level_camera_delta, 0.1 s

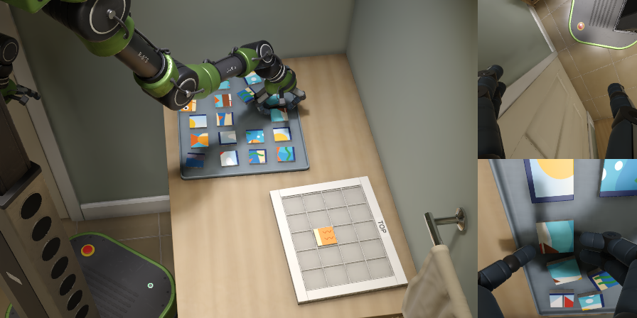R 110 1415 1278, 0 100 1, -99 0 -11, 50, tips 0 -34 131, 12 33 132, -12 33 132. L -616 1338 1191, 9 98 19, -45 21 -87, 126, tips 0 75 145, 12 -74 147, -12 -74 147. Base. Camera 2253, 0 79 61, 100 0 0

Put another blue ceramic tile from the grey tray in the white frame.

R500503499499501500501t500500500i500501500m500501500 L500500500 B500500500
